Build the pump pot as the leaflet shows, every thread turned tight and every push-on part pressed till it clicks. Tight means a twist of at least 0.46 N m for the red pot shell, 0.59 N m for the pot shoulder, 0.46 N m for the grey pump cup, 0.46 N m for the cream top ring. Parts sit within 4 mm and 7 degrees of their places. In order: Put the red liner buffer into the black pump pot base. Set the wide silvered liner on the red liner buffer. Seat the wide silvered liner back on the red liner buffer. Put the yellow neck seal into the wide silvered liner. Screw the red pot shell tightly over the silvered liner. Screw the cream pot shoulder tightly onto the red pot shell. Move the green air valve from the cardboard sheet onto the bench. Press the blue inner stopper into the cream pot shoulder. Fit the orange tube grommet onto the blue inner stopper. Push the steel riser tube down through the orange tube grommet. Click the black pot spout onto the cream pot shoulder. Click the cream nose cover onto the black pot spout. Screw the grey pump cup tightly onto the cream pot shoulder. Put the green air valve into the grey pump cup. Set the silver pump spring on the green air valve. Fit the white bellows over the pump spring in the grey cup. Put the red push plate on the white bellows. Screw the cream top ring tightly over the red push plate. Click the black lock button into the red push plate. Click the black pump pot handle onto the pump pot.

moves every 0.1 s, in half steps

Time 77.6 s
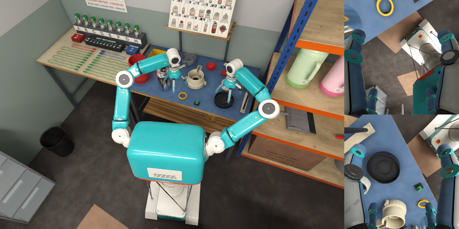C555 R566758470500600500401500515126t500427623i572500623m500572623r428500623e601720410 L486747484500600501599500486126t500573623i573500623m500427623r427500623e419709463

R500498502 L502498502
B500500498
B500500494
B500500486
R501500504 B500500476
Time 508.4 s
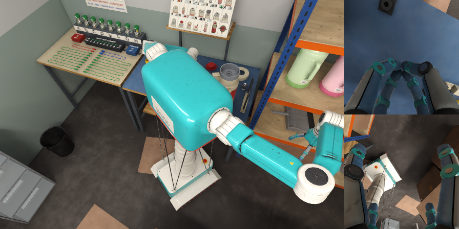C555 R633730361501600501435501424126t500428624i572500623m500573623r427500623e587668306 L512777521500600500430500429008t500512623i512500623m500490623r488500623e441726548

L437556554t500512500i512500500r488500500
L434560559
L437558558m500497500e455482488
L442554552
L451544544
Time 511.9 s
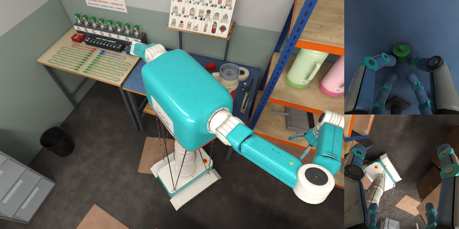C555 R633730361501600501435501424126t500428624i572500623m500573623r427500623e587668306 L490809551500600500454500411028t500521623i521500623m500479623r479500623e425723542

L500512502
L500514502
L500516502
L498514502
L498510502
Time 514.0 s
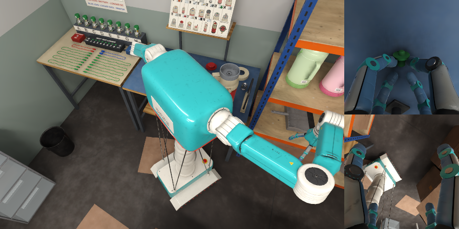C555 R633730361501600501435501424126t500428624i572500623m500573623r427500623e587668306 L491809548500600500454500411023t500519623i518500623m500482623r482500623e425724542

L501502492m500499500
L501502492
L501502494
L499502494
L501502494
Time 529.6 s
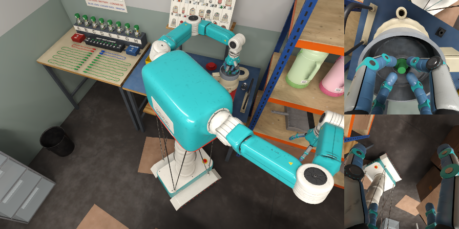C555 R634730361501600501435501424126t500428624i572500623m500573623r427500623e587668306 L572737496500600500433500426025t500519623i519500623m500481622r481500623e513689546

hold
hold
L496500501
L496498501
hold
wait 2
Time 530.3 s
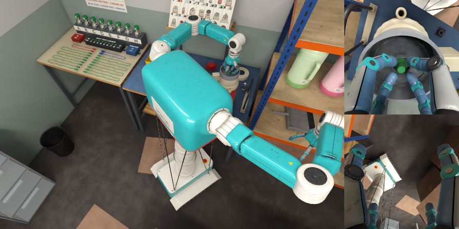C555 R634730361501600501435501424126t500428624i572500623m500573623r427500623e587668306 L571737496500600500433500426025t500519623i519500623m500481623r481500623e513688546

L498478502
L497454504500496500500t500505500i505500500m500495500r495500500
L502442511500472500500t500514500i514500500m500486500r486500500
L506442521500446500500t500514500i515500500m500485500r485500500
L511446539500428500500
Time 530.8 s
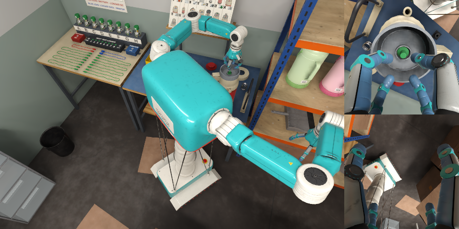C555 R634730361501600501435501424126t500428624i572500623m500573623r427500623e587668306 L572725497500600500450500414046t500530623i529500623m500471623r471500623e513682546

L518452558502418500500
L524464578502414500500
L530478593500412500500
L530496601500412500500
L530510605502412500500
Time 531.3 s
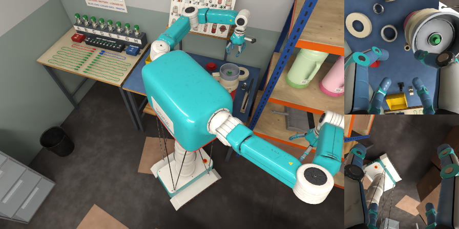C555 R634730361501600501435501424126t500428624i572500623m500573623r427500623e587668306 L580717519499600500528500404055t500534623i535500623m500465623r465500623e510677548

L528518594502414498500
L524520582502414498500
L518522570502418500500
L513522561502426500500
L509520550500444498500
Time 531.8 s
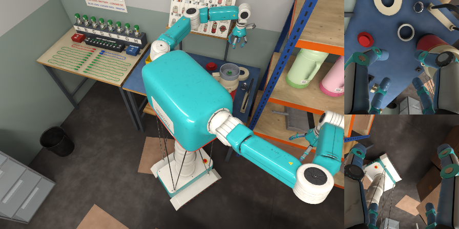C555 R634730361501600501435501424126t500428624i572500623m500573623r427500623e587668306 L586722540499600500588501452055t500534623i535500623m500465623r465500623e512679547

L505518540500460498500
L500510522502480498500
L499504508502494500500
L498500502500500500500
hold
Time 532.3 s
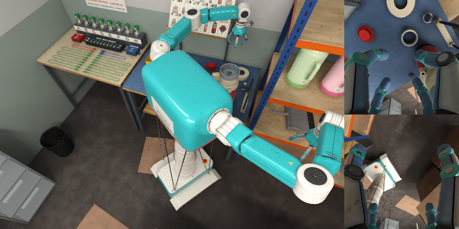C555 R634730361501600501435501424126t500428624i572500623m500573623r427500623e587668306 L587724545500600500595500469055t500534623i535500623m500465623r465500623e513679547

B500500499
B500500489
B499500472
B498500455
R496500501 L497500495 B498498449
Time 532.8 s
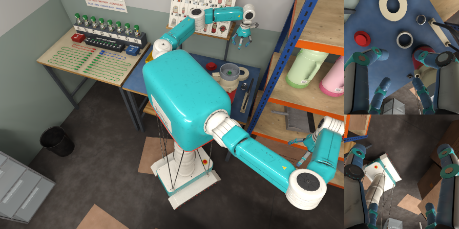C555 R628730351501600500429501429126t500428624i572500623m500573623r427500623e578668301 L595724539500600500592500462055t500534623i535500623m500465623r465500623e521679546

B499496454
R501502506 B500495465
B500494481
L497502506
R499500508 L493500505
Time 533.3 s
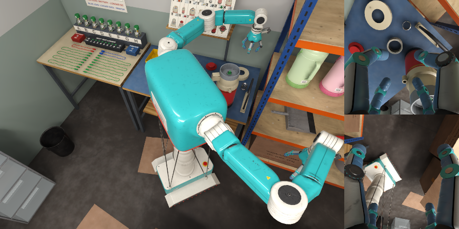C555 R620730339501600501423501437126t500428624i572500623m500573623r427500623e564667294 L607724529500600500588500453055t500534623i535500623m500465623r465500623e533679543

hold
hold
hold
hold
hold
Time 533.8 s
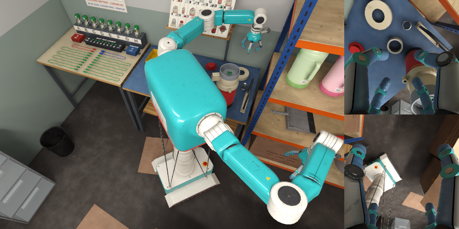C555 R620730339501600500423501437126t500428624i572500623m500573623r427500623e565668294 L606724529500600500588500453055t500534623i535500623m500465623r465500623e533679543

hold
hold
R499500504 B500500500
R499504504 L496506501
R499512504e494504499 L496514501e515508484
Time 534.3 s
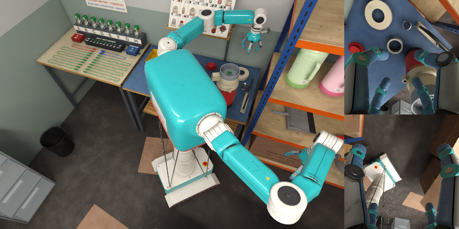C555 R620730339501600500423501437126t500428624i572500623m500573623r427500623e564668294 L606724529500600500588500452055t500534623i535500623m500465623r465500623e533680543

R499522506e494514499 L497522504e515518484
R499530506e494524501 L498530502e515524484
R499538506e494530501 L498538502e515532484
R499546506e494536501 L498546502e515540484
R499550506e496538499 L498552502e515544486
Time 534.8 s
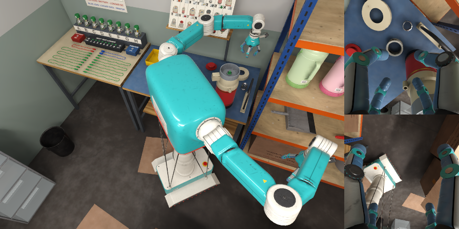C555 R620739339501600501423501437126t500428624i572500623m500573623r427500623e564677294 L606734529500600500588500453055t500534623i535500623m500465623r465500623e533689544

R499554504e496538499 L498558502e515544486
R499552504e496536499 L498554502e515542486
R499546504e496534499 L498546502e515540486
R499538506e496528501 L498540502e515534486
R497540506e496528501 L496542501e515536486
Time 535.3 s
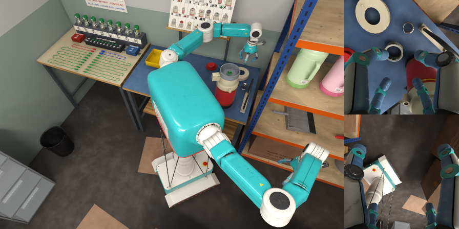C555 R620752339501600500423501437126t500428624i572500623m500573623r427500623e565687294 L606747529500600500588500453055t500534623i535500623m500465623r465500623e533701544

R499536506e496526501 L496538501e515534486
R499536504e496524501 L498536502e515532486
R499536504e496524501 L498538502e515532486
R499534504e497522504 L498536502e515530486
R499534506e497522504 L498536502e514530488
